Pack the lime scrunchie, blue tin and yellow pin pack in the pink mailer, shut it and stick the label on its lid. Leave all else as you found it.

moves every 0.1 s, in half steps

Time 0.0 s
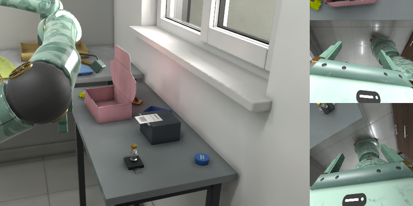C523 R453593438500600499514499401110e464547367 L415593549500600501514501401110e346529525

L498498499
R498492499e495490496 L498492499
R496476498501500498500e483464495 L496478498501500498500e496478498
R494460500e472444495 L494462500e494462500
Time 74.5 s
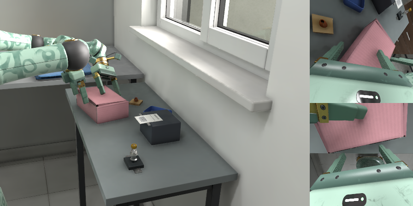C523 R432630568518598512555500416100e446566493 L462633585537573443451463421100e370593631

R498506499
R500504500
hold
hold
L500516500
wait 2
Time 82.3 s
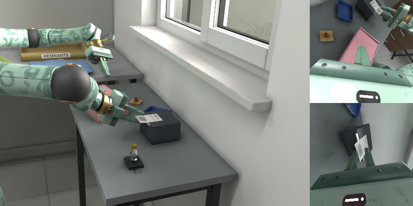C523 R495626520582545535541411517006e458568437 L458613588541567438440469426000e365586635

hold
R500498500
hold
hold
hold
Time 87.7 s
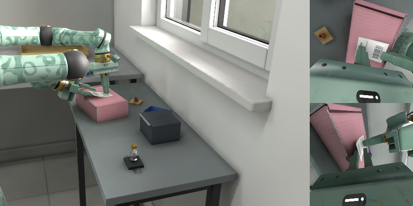C523 R444625574575542551535409523014e445574495 L457630583512598483417500444000e385580623

R490496494
R478496485
R466494477 L500504500
R458488472e498502506 L500500500
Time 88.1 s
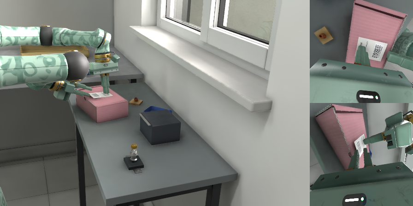C523 R439624571575542551535409522014e445575495 L457630583512598483417500444000e385580624

R456482471 L498496499
R464478477 L493484497
R475478483 L486474492501500498518
R483484489 L475476483
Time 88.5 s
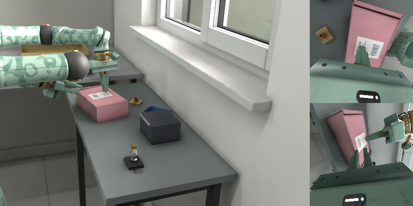C523 R432620566575542551535409523014e445575495 L456627582512598483417501444009e385579624

R492490494 L468488478
L469504481
R498498499501500498500 L473516482499500502500
L481520488
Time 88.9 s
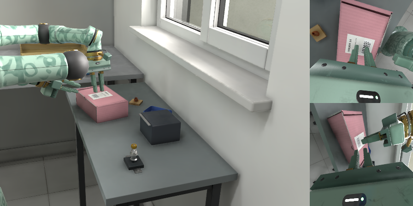C523 R431619565575542551535409522014e445575496 L450627578512598483417501444018e382579626

L492518494
L497514497
L498508499
hold
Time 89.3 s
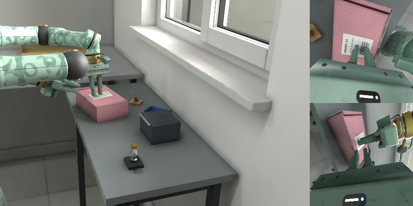C523 R430619565575541551535409522014e445575496 L449630577512598483417501444018e382580627

hold
R502494496497500503500 L498494499
R501486492494500510500 L497482501
R503470482487500521500 L495460513
